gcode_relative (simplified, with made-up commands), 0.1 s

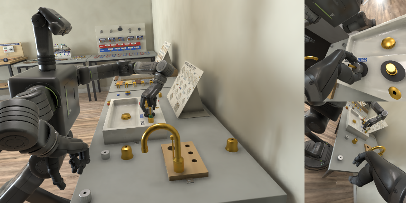R 178 -425 177, 1 1 -100, 39 92 1, 42, tips 15 18 124, 24 76 125, 6 76 125, -10 40 66, -22 39 60. L 423 153 110, 1 1 -100, 85 52 1, 33, tips 16 -22 124, 25 -70 125, 6 -71 125, -10 -42 57, -22 -41 51. Base. Camera 361 -895 519, 7 94 -33, 99 -10 -6

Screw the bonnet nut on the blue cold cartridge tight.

T1 G91 G1 X-0.1 Y0.6 Z0.3 A0.0 B0.0 C0.0 S42.1
T2 G91 G1 X-0.3 Y1.1 Z-0.5 A0.0 B0.0 C11.1 S37.9
T2 M100 (thumb) -0.1 1.2 0.0
T2 M100 (index) 0.4 -1.1 0.0
T2 M100 (middle) -0.1 -1.4 0.2
